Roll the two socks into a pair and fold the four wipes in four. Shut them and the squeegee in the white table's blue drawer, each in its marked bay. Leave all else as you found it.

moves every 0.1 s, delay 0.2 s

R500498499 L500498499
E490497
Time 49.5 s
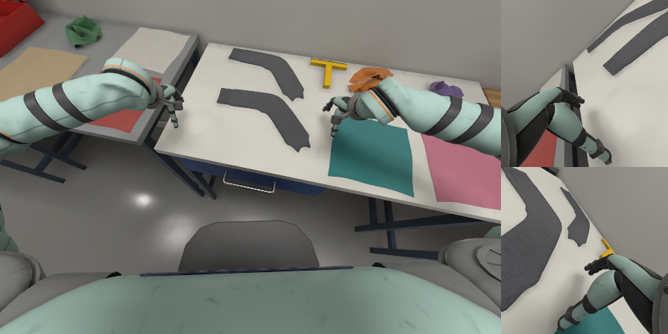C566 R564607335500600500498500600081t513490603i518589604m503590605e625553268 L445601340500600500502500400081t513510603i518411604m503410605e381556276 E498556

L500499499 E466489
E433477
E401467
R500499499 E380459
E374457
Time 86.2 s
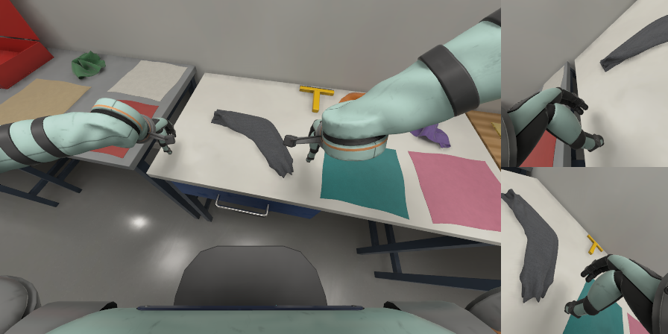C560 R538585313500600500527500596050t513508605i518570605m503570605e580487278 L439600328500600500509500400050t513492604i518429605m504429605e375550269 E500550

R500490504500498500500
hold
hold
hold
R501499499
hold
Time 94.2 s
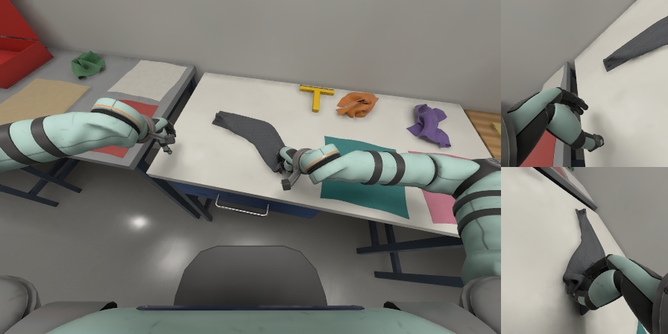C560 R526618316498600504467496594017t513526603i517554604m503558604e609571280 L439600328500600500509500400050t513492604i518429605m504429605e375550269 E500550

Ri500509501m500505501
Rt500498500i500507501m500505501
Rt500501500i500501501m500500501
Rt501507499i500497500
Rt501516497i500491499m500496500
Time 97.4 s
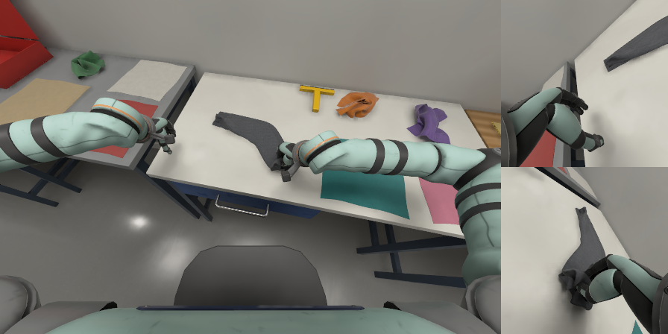C560 R526614317501600495467505594000t515540601i518551605m504546603e607566283 L439600328500600500509500400050t513492604i518429605m504429605e375550269 E500550

R496489511486500495500
R495491512486500495500
R495492513486500495500t503526483
R496493511489500496500i499475488
R497495508493500497500
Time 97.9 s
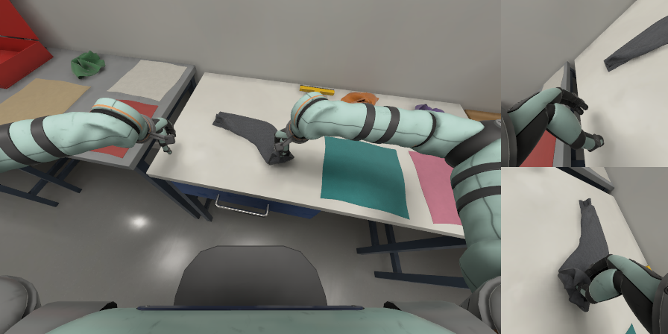C560 R525608322510595472468530590000t515540601i518551605m504545602e599557292 L439600328500600500509500400050t513492604i518429605m504429605e375550269 E500550

Rm500493497
hold
hold
Rt503527482i499474487
R500499500499500500500m501494497
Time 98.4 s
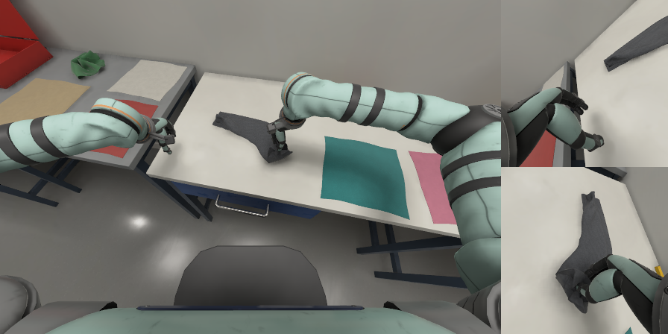C560 R523606326514591460470542585000t515540601i517551605m503544602e594554296 L439600328500600500509500400050t513492604i518429605m504429605e376550269 E500550

R499499503497500499500
R497499507496500498500
R496501510494500498500m501494497
R496502513491500497500
R495503513491500497500
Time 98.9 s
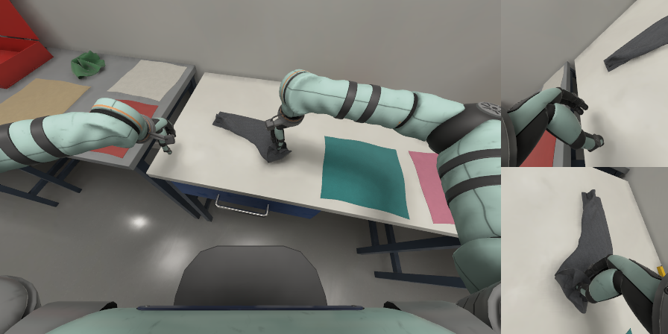C560 R522606327516589457470546584000t515540601i518551605m503543602e591554297 L439600328500600500509500400050t513492604i518429605m504429605e375550269 E500550

R495505512491500497500
R496506511492500496500
R497506510493500497500
R498508508493500498500
R498510507494500498500
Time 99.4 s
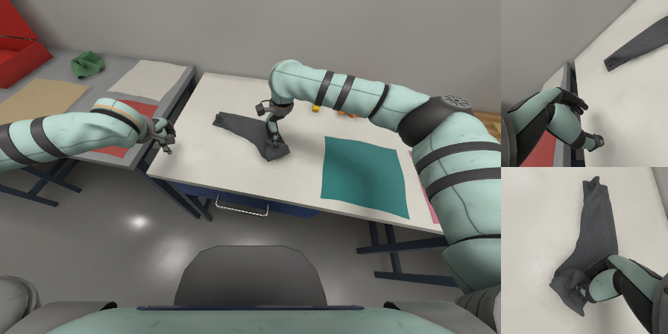C560 R520609334521579442474562574000t515540601i518551605m503543602e580554302 L439600328500600500509500400050t513492604i518429605m504429605e376550269 E500550

R498509505495500498500
R499505503497500498500
R500502501499500499500
hold
hold
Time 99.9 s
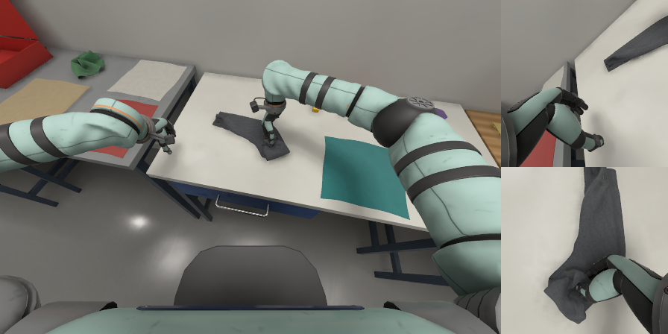C560 R519614338524571433476571567000t515540601i518551605m503543602e570557303 L440600328500600500509500400050t513492604i518429605m504429605e376550269 E500550

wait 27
Rt503526483i498475487
R501498499t501517491i499481492m501497499
R501497499t498499500i499493498m501504502
Rt496488503i498500500m500507503
Rt495487504m500508503
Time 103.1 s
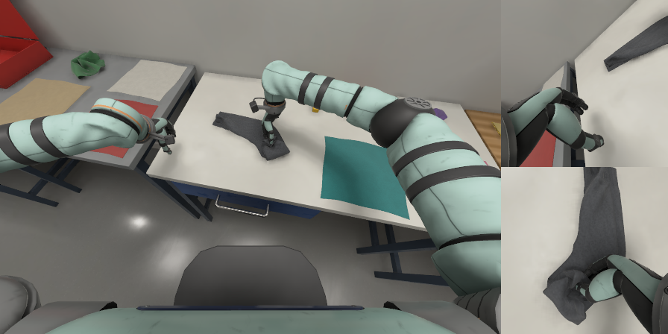C560 R519614338524571433476571567000t517540601i521550605m503543603e570557303 L439600328500600500509500400050t513492604i518429605m504429605e376550269 E500550

R501498499t497487503i498500500m500506502
Rt499492501i500503500m500504500
Rt500497500
R501497498
hold
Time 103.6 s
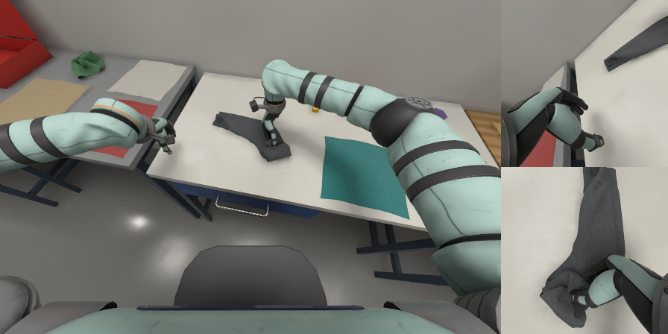C560 R519614338524571433476571567014t512525605i517551605m504552605e570557303 L439600328500600500509500400050t513492604i518429605m504429605e376550269 E500550

R501498499t501498500i500503500m500503500
hold
R500498499t500498500
hold
R501498499t500497500i500503500m500503500
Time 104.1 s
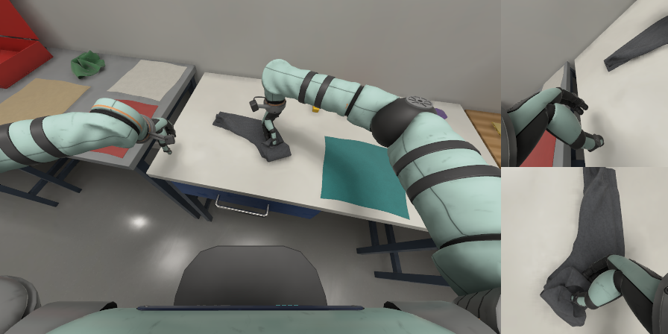C560 R519613338524571433476571567019t513524605i518555605m504555605e570556303 L439600328500600500509500400050t513492604i518429605m504429605e376550269 E500550

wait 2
R501498498
Rt500497500i500503500m500503500
R501497499
Ri500502500m500502500
hold
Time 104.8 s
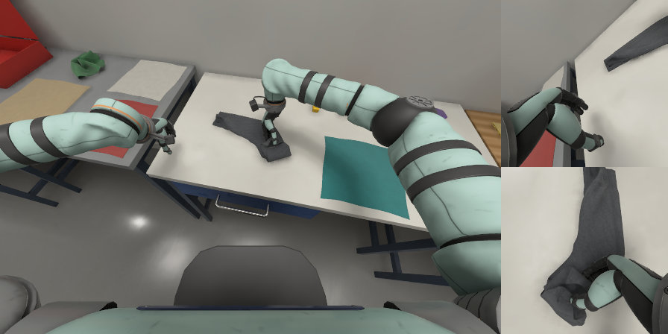C560 R519613338524571433476571567027t513520605i518560605m504560605e570556303 L439600328500600500509500400050t513492604i518429605m504429605e376550269 E500550

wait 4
R498497506502500501500t500498500i500501500m500501500
R496494512505500502500i500502500m500502500
R496490512508500503500t500496500i500503500m500503500
R497487510510500504500t500498500i500502500m500502500
R499484504512500504500t500496500i500504500m500504500
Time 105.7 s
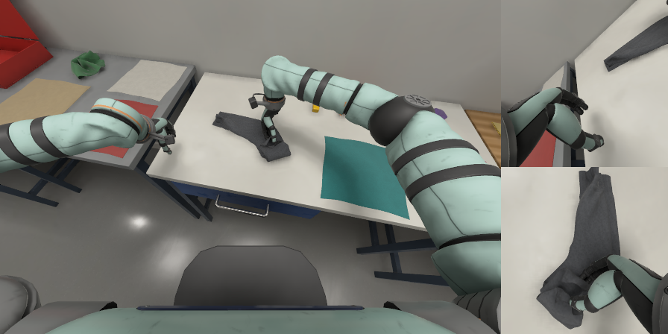C560 R518612341523573436476568569032t512517605i518562605m503562605e569556304 L439600328500600500509500400050t513492604i518429605m504429605e376550269 E500550

R501481500514500505500t500498500i500502500m500502500
R501482498515500506500t500495500i500504500m500504500
R502485497515500506500t500498500i500502500m500502500
R503488494514500505500t500495500i500505500m500505500
R504490491514500505500t500498500i500502500m500502500
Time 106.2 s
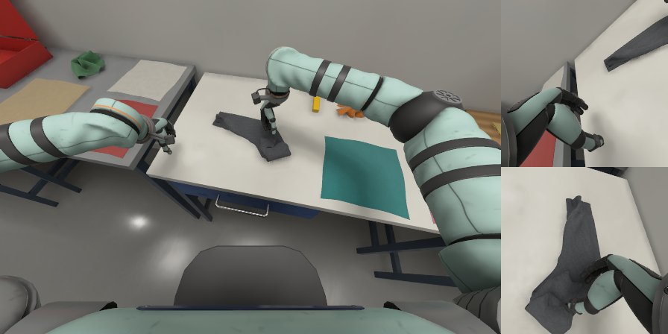C560 R516604345516588455471547583040t512513605i518566605m503566605e578553302 L439600328500600500509500400050t513492604i518429605m504429605e375550269 E500550

R505492487515500506500t501495500i500505500m500505500
R506493483514500506500t501498500i500502500m500502500
R508494480514500505500t500495500i500505500m500505500
R509496478514500505500t500497500i500502500m500502500
R507497481511500504500t500496500i500504500m500504500
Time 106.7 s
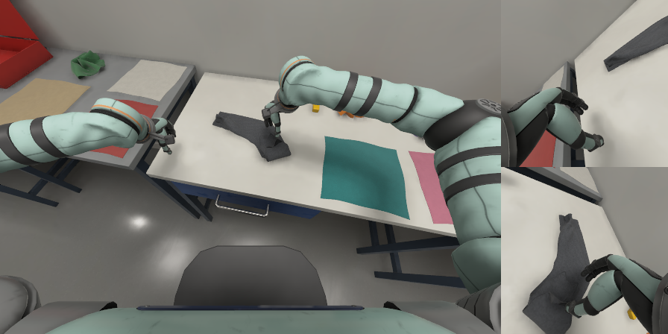C560 R518600340506598482467519593051t513508605i518571605m503571605e592553297 L439600328500600500509500400050t513492604i518429605m504429605e375550269 E500550

R505498486507500503500i500502500
R502499492
hold
hold
hold
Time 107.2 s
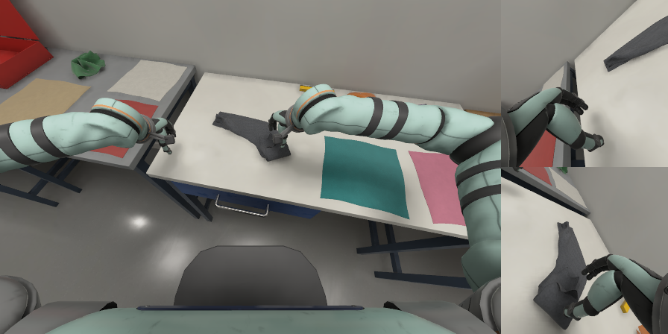C560 R521599333500600500467500594059t513504605i518575605m503576605e601556291 L439600328500600500509500400050t513492604i518429605m504429605e375550269 E500550

R502500497501500500500t500501500i500499500m500498500
R502502496502500501500t500505500i500496500
R502505494502500501500t500501500i500498500
R503507493503500501500t500503500i500495500m500495500
R503508493504500501500t500503500m500495500
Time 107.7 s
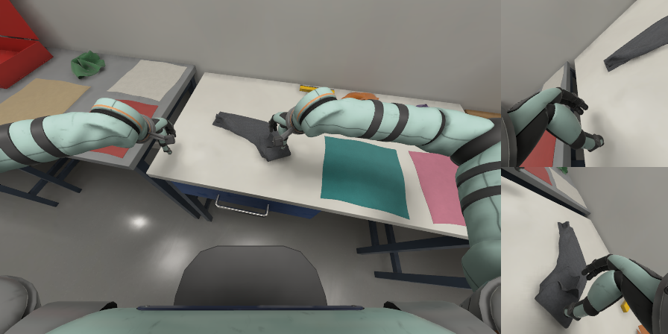C560 R521600332499600501467499594057t513505605i518574605m503575605e602557290 L439600328500600500509500400050t513492604i518429605m504429605e375550269 E500550

R503508494504500501500i500495500m500495500
R502508494503500501500t500503500i500496500m500496500
R502508495503500501500t500503500i500495500m500495500
R502509496503500501500t500503500m500495500
R501509496503500501500t500504500i500496500m500495500
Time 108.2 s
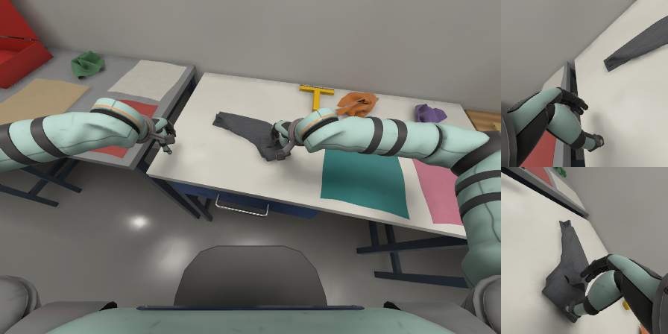C560 R522605329498600507467492594047t513509605i518568605m503568605e604561287 L439600328500600500509500400050t513492604i518429605m504429605e375550269 E500550

R500510497503500501500t500504500
R501510498502500501500t500504500
R501510499t500503500i500497500m500499500
R500510499t500511498i500492499m500496499
R500511499501500500500t500502500i499500500m500501500
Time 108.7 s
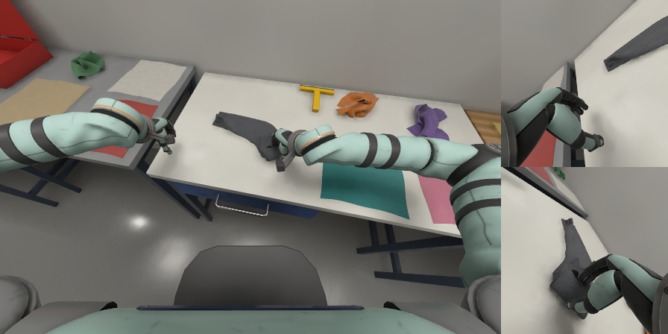C560 R522611328496599512467487593036t513514605i518563605m503562605e605567285 L439600328500600500509500400050t513492604i518429605m504429605e375550269 E500550

R500511500i500502500m500501500
R500508500i500504500
R500506500t500498500
Ri500502500
hold
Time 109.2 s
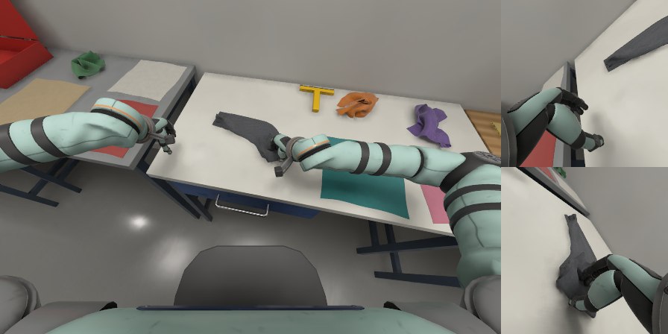C560 R522617329496599513467486593031t513517605i518561605m503561605e605571283 L439600328500600500509500400050t513492604i518429605m504429605e375550269 E500550

Rm500502502
hold
Rt500503500i500499501m500500502
Rt500507499i500497500m500500501
Rt501518496i500490498m500496499
Rt502526491i500483495m500492498
Rt502523491i499483495m500492498
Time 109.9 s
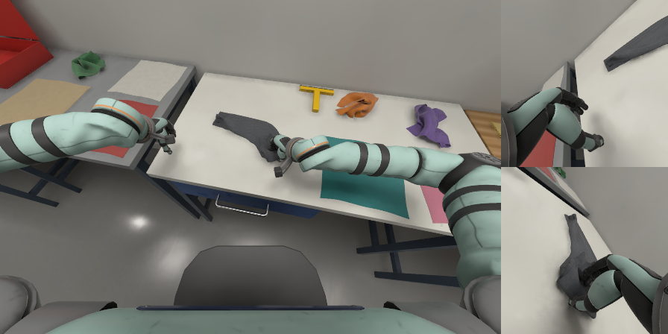C560 R522617329495599514467485593029t513519604i518561605m503560605e605571284 L439600328500600500509500400050t513492604i518429605m504429605e376550269 E500550

R501502498t502516493i499486496m500493499
Rt502514494i499487495m500493499
Rt502515493i500486495m500493499
Rt503519490i500483493m501491498
Rt504521488i499481492m501490497
Rt503522487i498480491m501489496
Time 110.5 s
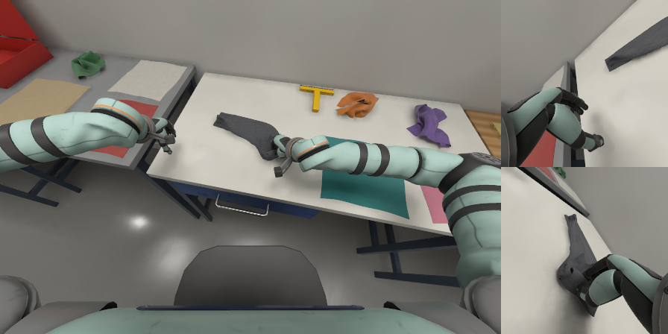C560 R522617329495599514467485593002t513537600i517551603m503553603e605571284 L439600328500600500509500400050t513492604i518429605m504429605e376550269 E500550

R501503498t503524486m500489496
Rm500489497
Rt504524486i495481491
Rt504524485i495479490m500488496
hold
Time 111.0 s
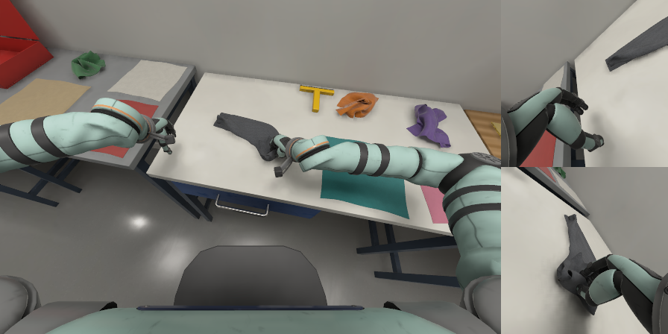C560 R522617329495599514467485593000t513539600i521549604m504551603e605571284 L439600328500600500509500400050t513492604i518429605m504429605e376550269 E500550

Rt505525485i498478489m500488495
Ri497478489
Rm501488495
hold
R502503499498500500500t506526484m501487495
R501499500496500499500
R500495501494500498500i498477489
R500490503491500497500i498476488
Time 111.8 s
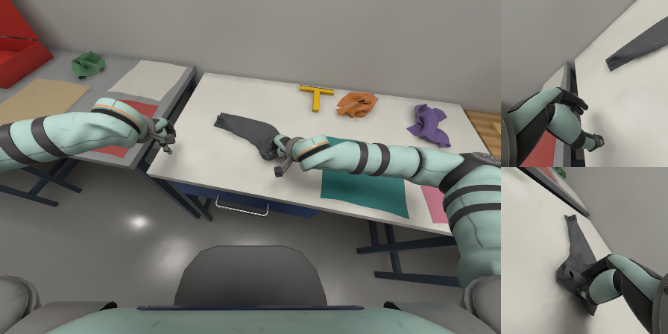C560 R522617329495599513467486593000t512539601i518550604m504550604e605571284 L439600328500600500509500400050t513492604i518429605m504429605e376550269 E500550

R499486504489500496500t506527483m501487494
R498485505488499495500
R498486506487499495500
R497488508486498494500m501487494
R496490509485497494500
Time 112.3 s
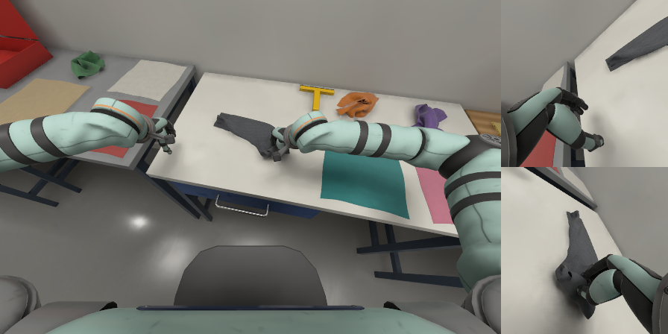C560 R522612330502600496466504594000t512538601i518549605m503549605e601563289 L439600328500600500509500400050t513492604i518429605m504429605e375550269 E500550

R496491511485497494500t506528482
R495493512486497495500i498476487
R496495510489498496500
R497497507492499497500
hold
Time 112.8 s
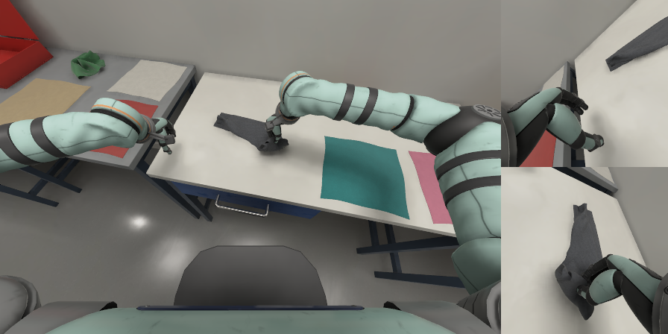C560 R520608335513594469463533587000t512538601i518549605m503548605e591555297 L439600328500600500509500400050t513492604i518429605m504429605e376550269 E500550

hold
R501498499
hold
R501499499
hold
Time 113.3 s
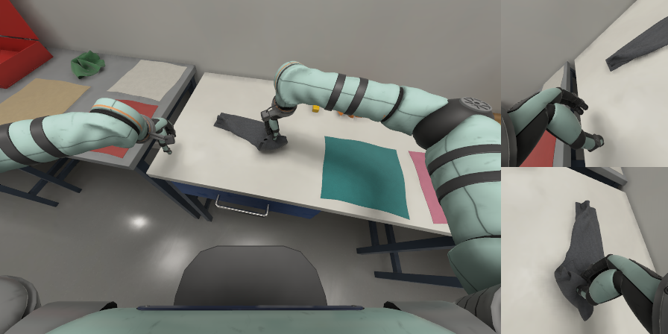C560 R519607337516591463464541584000t512538601i518548605m503548604e587554299 L439600328500600500509500400050t513492604i518429605m504429605e375550269 E500550

hold
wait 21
R498499504497498498500
R496499508494497497500
R492500512492496496500
R491502514490495495500
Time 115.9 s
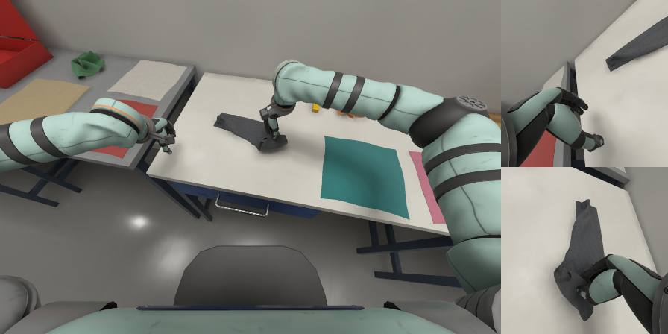C560 R518607339518590460463544582000t512538601i518548605m503548604e585554300 L439600328500600500509500400050t513492604i518429605m504429605e375550269 E500550

R491503513490494494500
R492504511490494494500t506529482
R492507510491494495500
R493510508492495495500
R495509505494496495500
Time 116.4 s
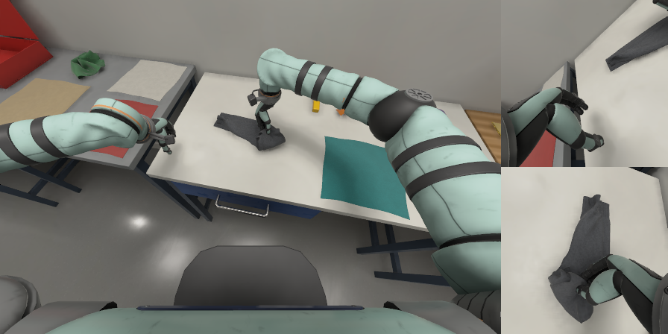C560 R514609346532578446461563567000t512538602i518548605m503548604e567553304 L440600328500600500509500400050t513492604i518429605m504429605e376550269 E500550

R498507503496497497500
R500503500498498499500
hold
hold
hold
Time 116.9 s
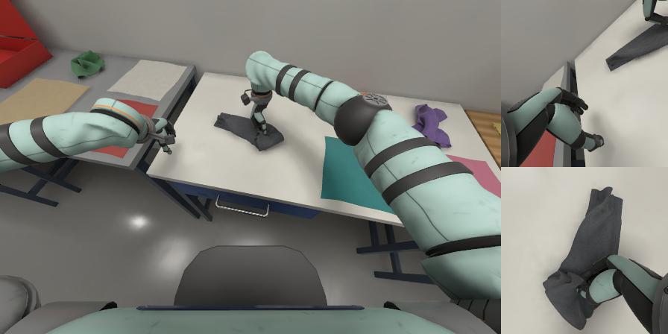C560 R512613348539571441461571558000t512538602i518549605m503548604e552556304 L440600328500600500509500400050t513492604i518429605m504429605e376550269 E500550

hold
hold
hold
R502498498
hold
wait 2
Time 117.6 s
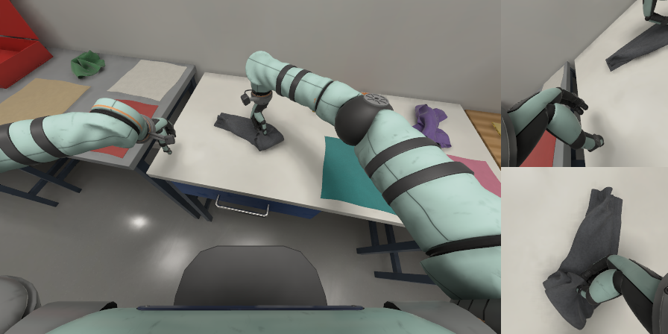C560 R513613348539571441461571559000t512538602i518549605m503548604e552556304 L440600328500600500509500400050t513492604i518429605m504429605e376550269 E500550

hold
Rt505526484i498478489m501489495
Rt503514493i498486494m501493497
R501497498t501497501i499498499m501500500
Rt501491503i500502501m501503501
Rt501490503m501503501
Rt501491502m501503501
Rt500494500i500503499m500504500
Rt500497500m500503500
R501497499t500499500i500502500
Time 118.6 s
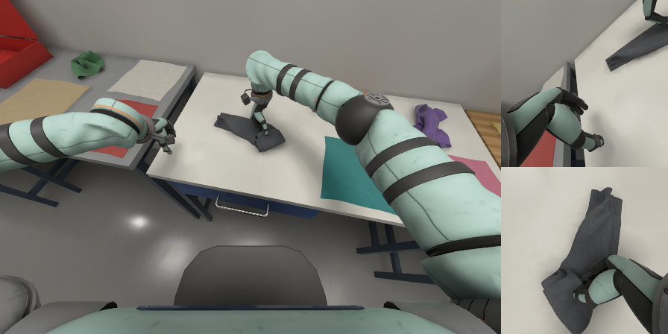C560 R512613348539571441461571559010t513528605i518551606m504551605e552556304 L440600328500600500509500400050t513492604i518429605m504429605e376550269 E500550

hold
Rt500498500i500503501m500502500
Ri500502500
R502498498
hold
R501498498t500497500i500503500m500503500
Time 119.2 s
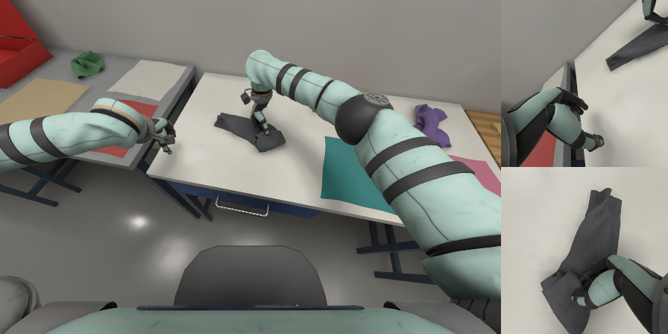C560 R512613348539571441461571559019t513524605i518555606m503555605e552555304 L440600328500600500509500400050t513492604i518429605m504429605e376550269 E500550

hold
R501497498
hold
hold
hold
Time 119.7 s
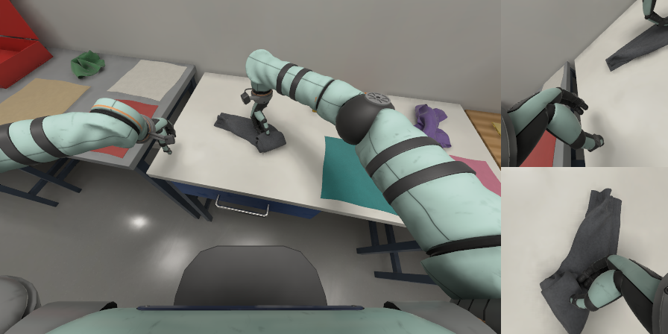C560 R512612348539571441461571559025t513520605i518558606m503558605e552555304 L440600328500600500509500400050t513492604i518429605m504429605e376550269 E500550

Rt500498500i500503500m500503500
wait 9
R497496504502500501500t500498500i500501500m500501500
R494494510504500502500
R493491509507500505500t500496500i500503500m500503500
R495488506510500506500t500498500i500501500m500501500
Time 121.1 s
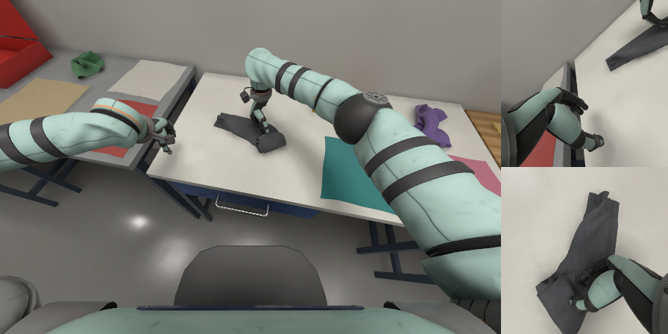C560 R511612350538572442460569560031t512518605i518561606m503561606e551555304 L440600328500600500509500400050t513492604i518429605m504429605e376550269 E500550

R499484503511500507500t500496500i500504500m500504500
R502481500512500509500t500499500i500501500m500501500
R503482498513500510500t500495500i500505500m500505500
R502485497513500509500t500499500i500501500m500501500
R503488494512500509500t500495500i500505500m500504500
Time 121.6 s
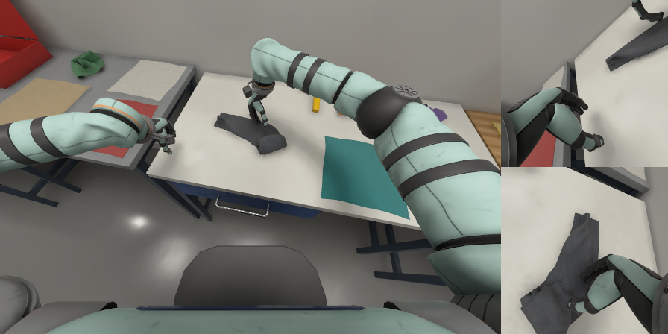C560 R509605353528587459452550572038t512514605i518565606m503565606e561552305 L440600328500600500509500400050t513492604i518429605m504429605e376550269 E500550

R505490492512500509500t501498500i500502500m500501500
R508493489512500509500t501496500i500504500m500504500
R510494486513500509500t500498500i500501500m500502500
R512495483513500509500t500496500i500503500m500504500
R513496482512500508500
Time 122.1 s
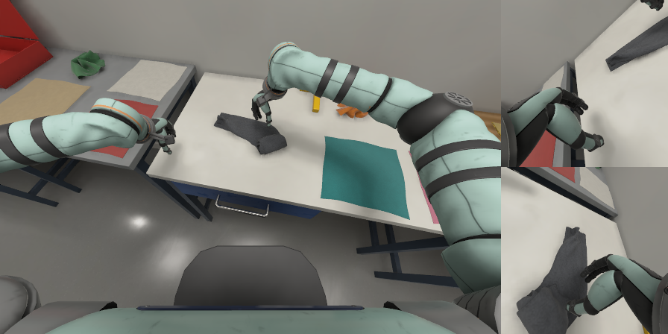C560 R511600350512598482446522581047t513509605i518570606m503569606e580553302 L440600328500600500509500400050t513492604i518429605m504429605e376550269 E500550

R510497484509500507500i500503500m500503500
R507498488506500505500
hold
R501499498
hold
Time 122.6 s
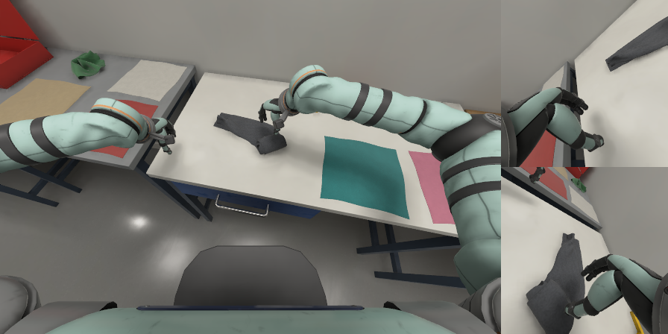C560 R515599343500600500445500583054t513506605i518573606m503573606e596557294 L439600328500600500509500400050t513492604i518429605m504429605e375550269 E500550

hold
hold
R501498498
R502499498 B501501499
R502499497 B502503499
R502499497 B502504499
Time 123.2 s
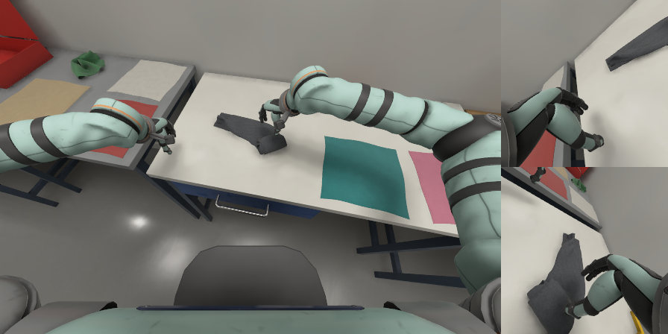C560 R516599343500600500445500583054t513506605i518573606m503573606e596557294 L439600328500600500509500400050t513492604i518429605m504429605e375550269 E500550

R502499497 B503505498
R503498495500499500500 B504505497
R505498494 B505506497
R506499494 B505507497
R505499494500499500500 B505508497
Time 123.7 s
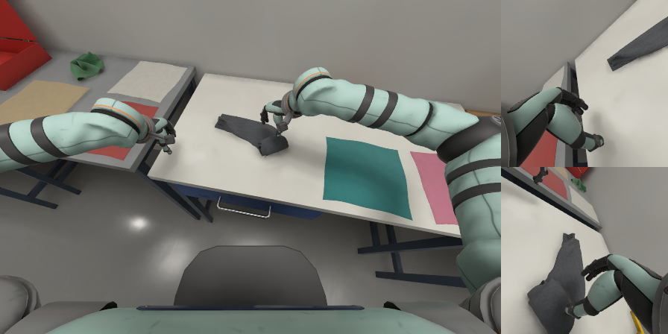C560 R517599342500600500444500583054t513506605i518573606m503573606e598557293 L440600328500600500509500400050t513492604i518429605m504429605e376550269 E500550

R505498494 B506509496
R506498493 B507510496
R506499492500499500500 B507511496
R507499492 B508511495
R508498492500499500500 B508512494
